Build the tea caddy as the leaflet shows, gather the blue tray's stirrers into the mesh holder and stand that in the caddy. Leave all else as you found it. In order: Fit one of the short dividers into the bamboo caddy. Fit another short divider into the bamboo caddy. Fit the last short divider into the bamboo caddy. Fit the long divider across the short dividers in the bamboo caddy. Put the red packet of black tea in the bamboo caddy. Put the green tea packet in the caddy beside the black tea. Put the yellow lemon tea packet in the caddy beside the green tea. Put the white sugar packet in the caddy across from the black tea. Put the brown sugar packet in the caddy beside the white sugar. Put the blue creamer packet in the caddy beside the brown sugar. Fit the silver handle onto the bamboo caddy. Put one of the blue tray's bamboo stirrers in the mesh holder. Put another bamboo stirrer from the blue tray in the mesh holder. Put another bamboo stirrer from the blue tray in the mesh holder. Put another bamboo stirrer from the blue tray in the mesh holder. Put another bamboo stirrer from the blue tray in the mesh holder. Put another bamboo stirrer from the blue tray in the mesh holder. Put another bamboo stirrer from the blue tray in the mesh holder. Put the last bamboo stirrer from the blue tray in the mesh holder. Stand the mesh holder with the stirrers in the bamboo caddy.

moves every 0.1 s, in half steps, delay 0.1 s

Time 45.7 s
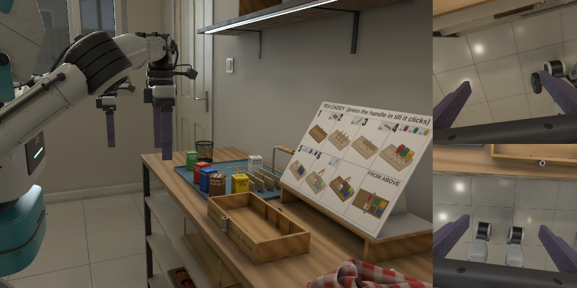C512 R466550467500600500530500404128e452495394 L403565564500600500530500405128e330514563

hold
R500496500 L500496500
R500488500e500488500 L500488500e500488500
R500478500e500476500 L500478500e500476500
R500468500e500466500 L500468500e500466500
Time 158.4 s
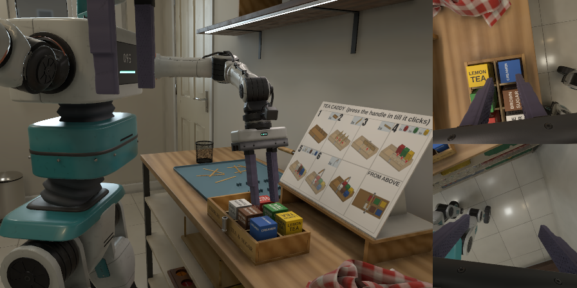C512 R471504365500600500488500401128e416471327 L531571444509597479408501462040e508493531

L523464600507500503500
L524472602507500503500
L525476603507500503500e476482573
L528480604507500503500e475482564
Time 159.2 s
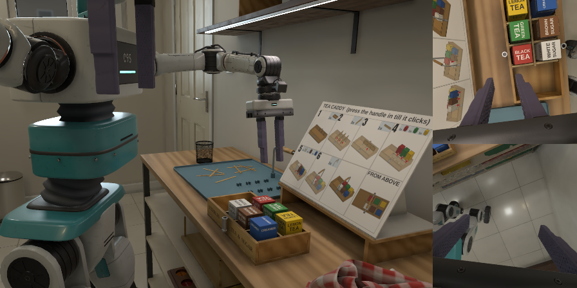C512 R471504365500600500488500401128e416471327 L542561488506599486408500462040e499488558

L531488604507498503500
L531490604507498503500
L532492603506500501500
L534494602506500501500e479498526
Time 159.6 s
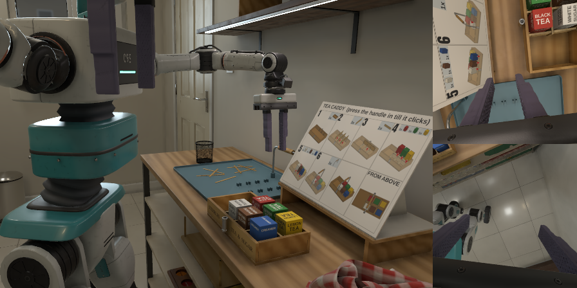C512 R471504365500600500488500401128e416471327 L549558511504599490408500461040e492488568

L534494602507500503500e483496518
L535496604507500503500e491498511
L535498604506500501500e493498507
L537502603507500500500
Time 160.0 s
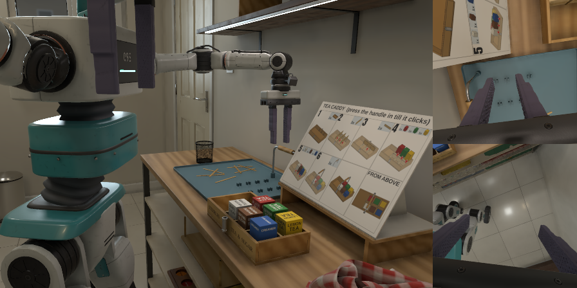C512 R471504365500600500488500401128e416471327 L557557534502600494408499462040e489488572

L538506602508500502500
L540512593
L537522586506498501500
L525530560
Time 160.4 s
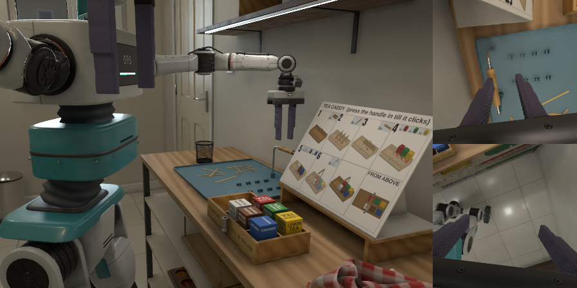C512 R471504365500600500488500401128e416471328 L565559556500600497408499461040e490489571

L515532531504500499500
L508520512
hold
hold
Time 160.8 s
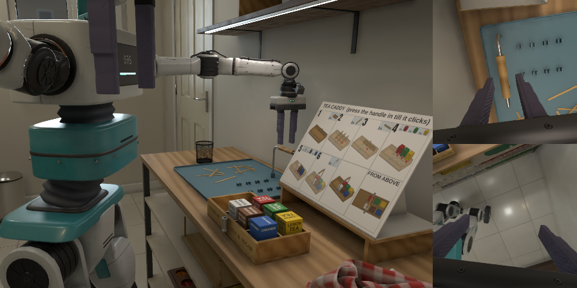C512 R471504365500600500488500401128e416471327 L568564563500600500408500461040e493492567

L503514501
L504528502
L503534501
L502534499e504508495
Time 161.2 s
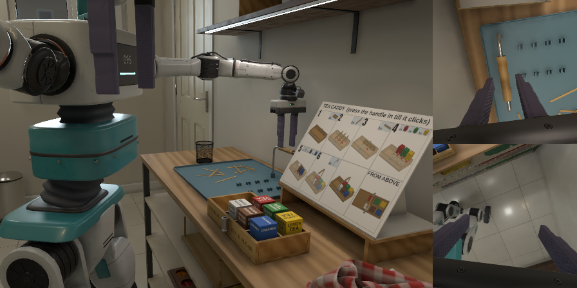C512 R471504365500600500488500401128e416471328 L568569563500600500408500461040e494495567

L500528500
L500524500
L500514500
hold
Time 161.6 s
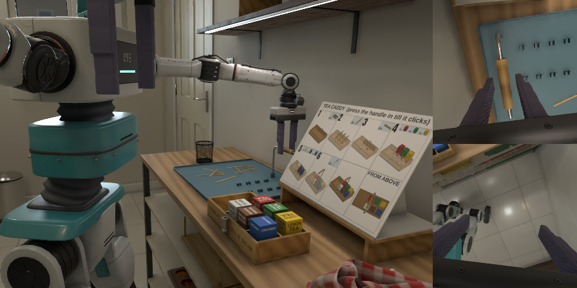C512 R471504365500600500488500401128e416471327 L569574563500600500408500461040e494496566

hold
L500500500500500500460
L500500500
hold
hold
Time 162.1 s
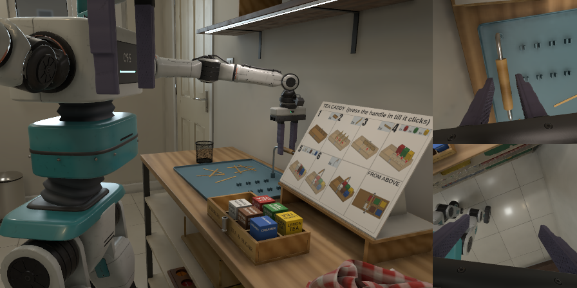C512 R471504365500600500488500401128e416471327 L569574563500600500408500461032e494496566

hold
hold
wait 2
L500484500
L500464500
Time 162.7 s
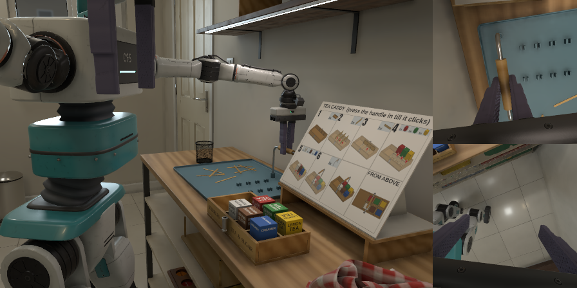C512 R472504365500600500488500401128e416471327 L569573563500600500408500461017e494496566

L499444498
L495432496500504500500
L477428484500518500500
L456432467500530500500
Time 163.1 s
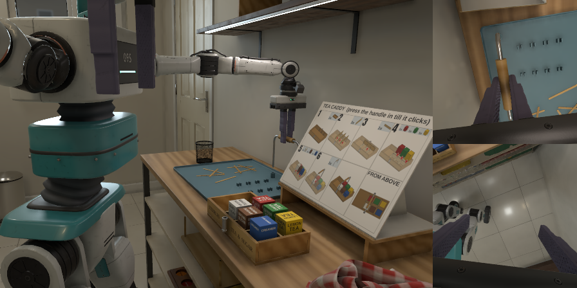C512 R472504365500600500488500401128e416471327 L567561562500600500407500464017e493492567

L440448453500534500500e461472543
L433464441499536503500e465480535
L433474432499536503500e470488527
L435480428498536501500e477492520
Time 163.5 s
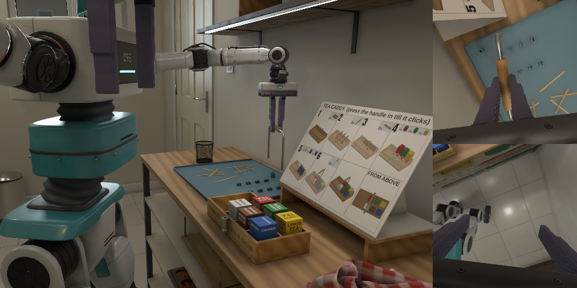C512 R471504365500600500488500401128e416471327 L554550551501600501400501490017e485486576

L438486424499536503500e486496512
L442486419499536503500e495496503
L445490417499536503500e504492495
L448490414498536501500e513492487
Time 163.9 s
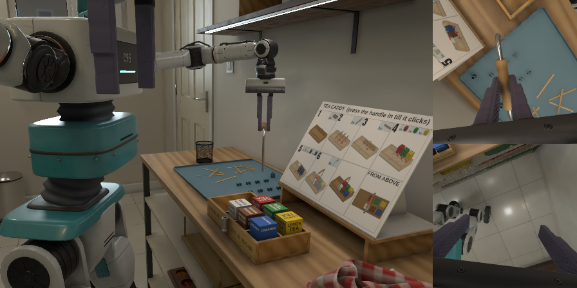C512 R471504365500600500488500401128e416471327 L540547531501600501402500521017e482484579

L456490412498536501500e520490480
L459492409498536501500e527492472
L464494409499534503500e533490464
L467498407499534503500e538490456
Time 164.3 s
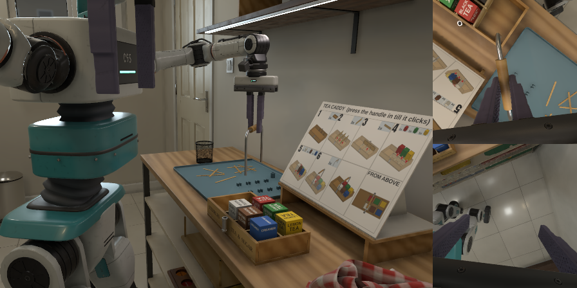C512 R471504365500600500488500401128e416471327 L531545514500600500410500544017e485482575

L475498404498536501500e541490446
L479500403499536498500e541492442
L485504405500536500500e541492435
L489508404498536501500
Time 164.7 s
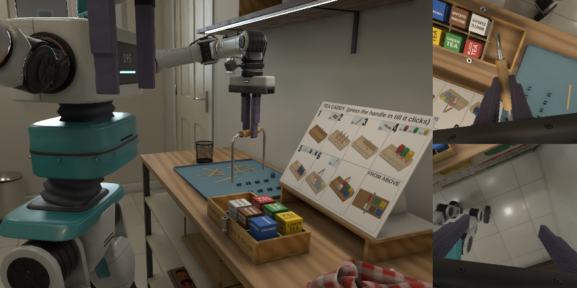C512 R471504365500600500488500401128e416471327 L526545493500600501426500567017e494480563

L497516404498534501500
L501524408499534498500
L505538417499534498500
L508550432497532499500
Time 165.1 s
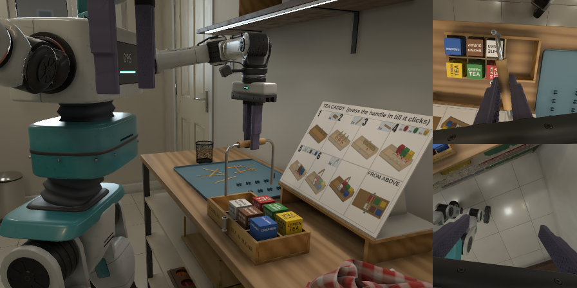C512 R471504365500600500488500401128e416471327 L525550472500600501447499585017e503481546

L507550460498524501500e512520463
L504540485499516498500
L501520497499508498500
L500504500
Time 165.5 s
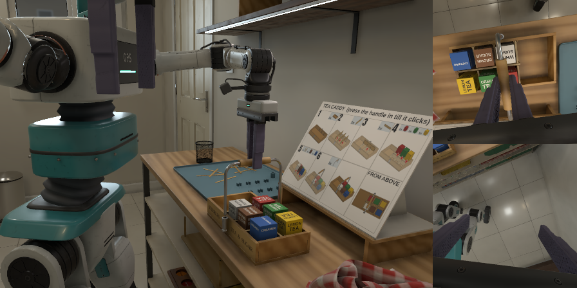C512 R472504365500600500488500401128e416471327 L526560464500600500462500592017e506486536

hold
hold
L501504502
L501508502
L499510503
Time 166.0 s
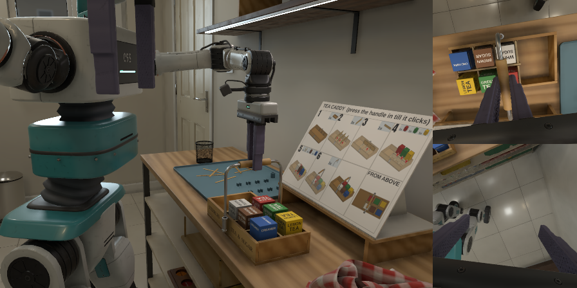C512 R471504365500600500488500401128e416471327 L526560464500600500462500592017e506486536

L498510501
L500510500
L500510500500502500500
hold
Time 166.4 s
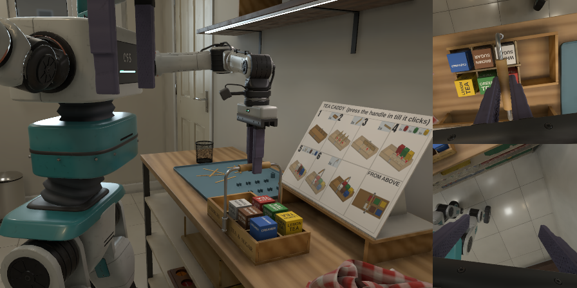C512 R471504365500600500488500401128e416471327 L526563464500600500462500592017e507488537

hold
hold
L500512500
L500526500
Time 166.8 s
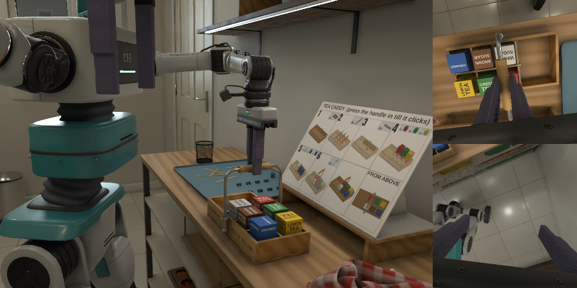C512 R471504365500600500488500401128e416471327 L526563464500600500462500593017e507488537

L500530500
L500524500
L500518500
L500514500
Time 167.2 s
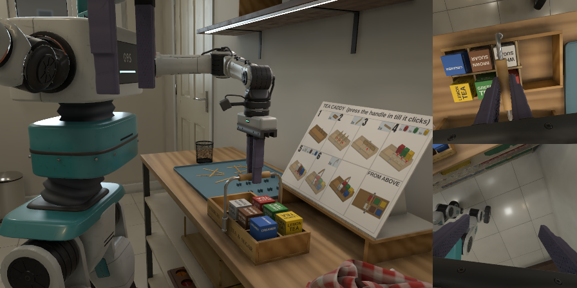C512 R471504365500600500488500401128e416471327 L526569464500600500462500593017e507491536

L500520500
L500526500
L499526503
hold
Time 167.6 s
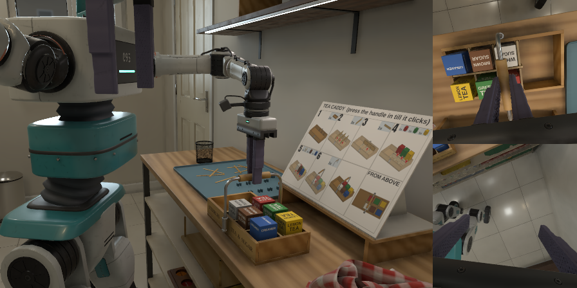C512 R471504365500600500488500401128e416471327 L526569464500600500462501593017e507492536

hold
L499510503
L499498503
L498494501
hold
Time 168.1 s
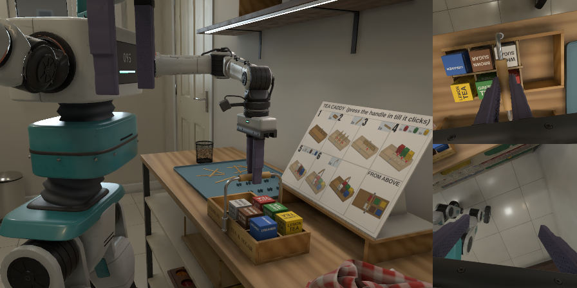C512 R471504365500600500488500401128e416471327 L526569464500600500462500593017e507492536

L500494500
hold
L500496500500500500523
L500498500
L500500500
hold
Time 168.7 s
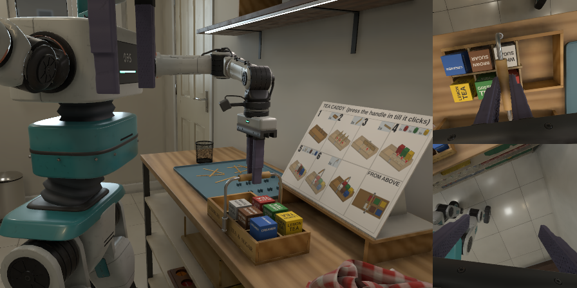C512 R472504365500600500488500401128e416471327 L526569464500600500462500593017e507492536

hold
L500502500
hold
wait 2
L500484500
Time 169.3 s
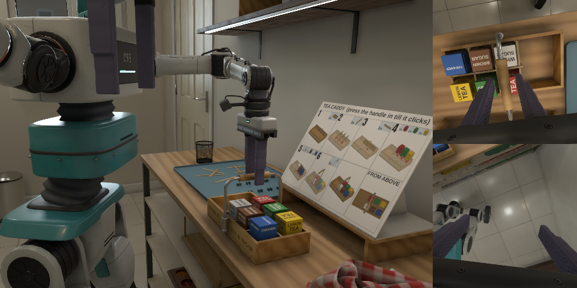C512 R471504365500600500488500401128e416471327 L527569464500600500462500593040e507492536

L500464500500500500496e498476501
L499444506500496500500e496464508
L496436519500488500500
L492446553500480500500
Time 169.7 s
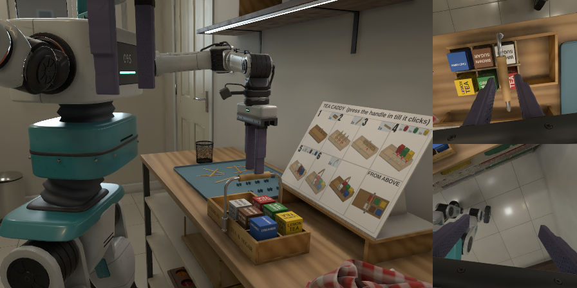C512 R471504365500600500488500401128e416471327 L526560465500600500460500592036e506487537

L487464585500472500500
L485482601500468500500
L486496605501468502500e456496594
L488506606501468502500e450500591
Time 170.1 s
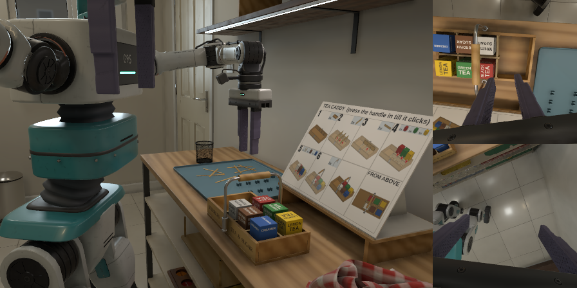C512 R471504365500600500488500401128e416471327 L524553484501600499441501581036e501484553

L491510606501468502500e445508584
L491512606501468502500e441512577
L493514605501468502500
L496516606503468501500
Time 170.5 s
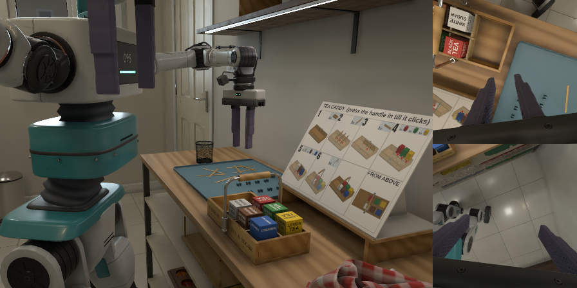C512 R471504365500600500488500401128e416471327 L522555508501600499423501564036e488485573

L496518606503468501500
L497518605501468502500
L497520605500468500500
L500522605502468499500
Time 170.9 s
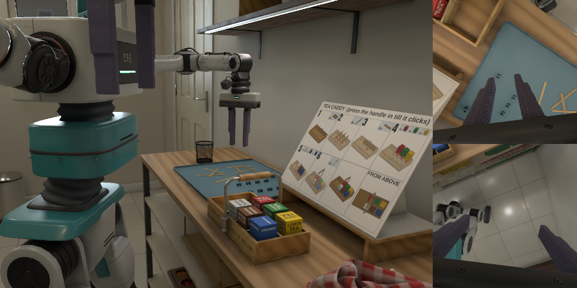C512 R471504365500600500488500401128e416471327 L521559531500600499410500543036e472489586

L502522604503470501500
L502522604501470502500
L502524604500468500500
L503526603502468499500
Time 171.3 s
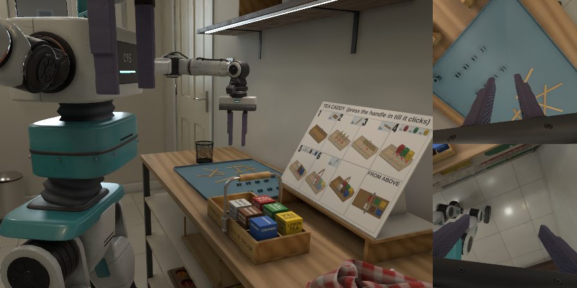C512 R471504365500600500488500401128e416471327 L521564555500600499402500519036e458493594

L505526602502468499500
L508526603502468499500
L508528603502468499500
L510530602501468502500
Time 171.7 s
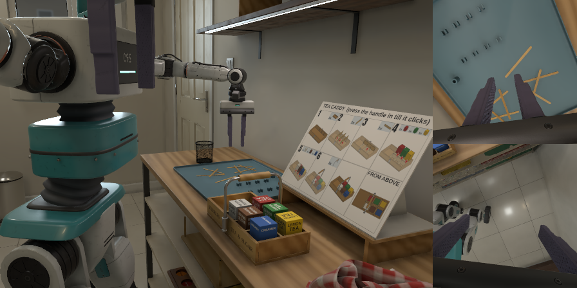C512 R471504365500600500488500401128e416471327 L522570578500600500400500494036e450494596

L511530600500468500500
L511534600502468499500
L513536599502468499500
Re500502500 L513538597502468499500e534500490
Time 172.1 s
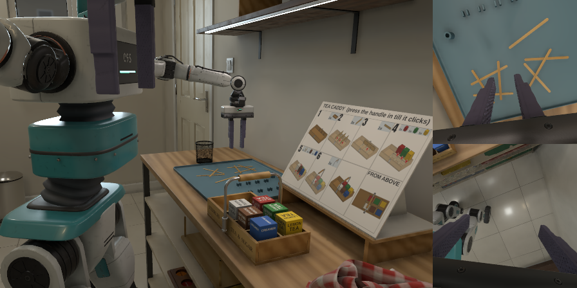C512 R471504365500600500488500401128e416471327 L524578601500600499405500470036e450495596

L515544595503470501500
L517548587502470499500
L514554575502472499500
L510550551502478499500
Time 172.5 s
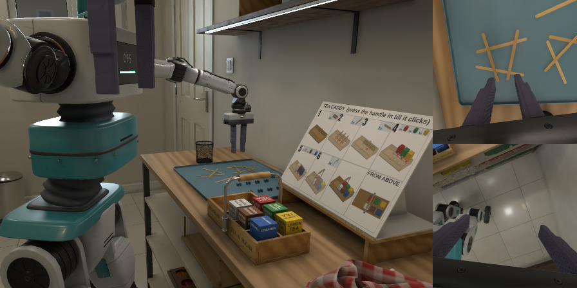C512 R471504365500600500488500401128e416471327 L527588621500600499415499448036e461497593

L507540524502486499500
L504522509502492499500
hold
hold
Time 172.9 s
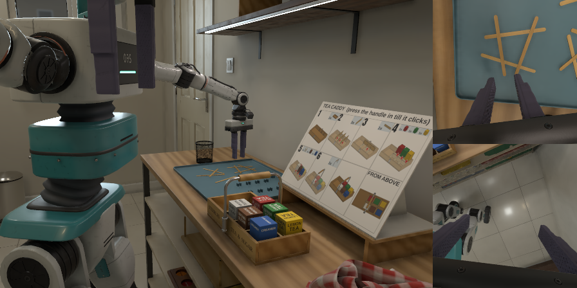C512 R471504365500600500488500401128e416471327 L528595627500600500420500440036e469502588

L500516500501502502484
L500534500
L500540500500500500500
L500536500
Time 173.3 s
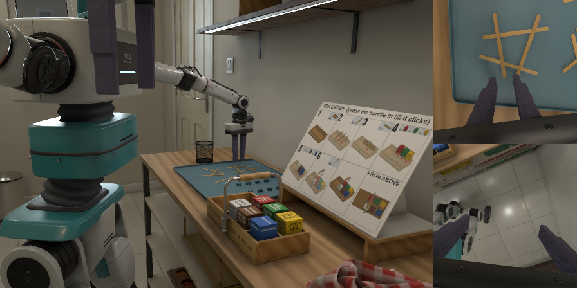C512 R471504365500600500488500401128e416471327 L528599627500600500420500440020e471504587

L500526500
L501516502
hold
hold
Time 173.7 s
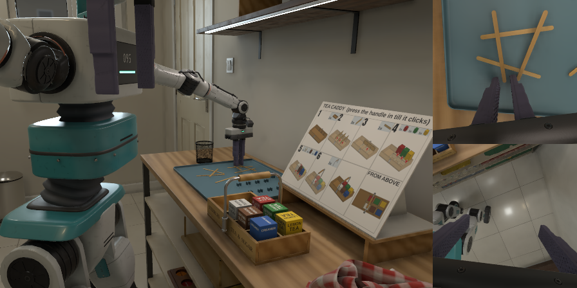C512 R471504365500600500488500401128e416471327 L528604627500600500420500440020e473508584

hold
L500506500502500499480
hold
hold
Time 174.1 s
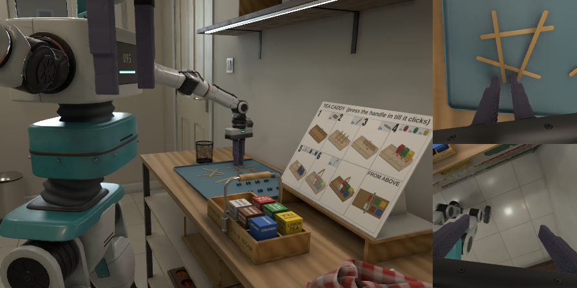C512 R471504365500600500488500401128e416471327 L528604626500600500420500440020e473508585

hold
hold
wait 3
L500484500
L500462500
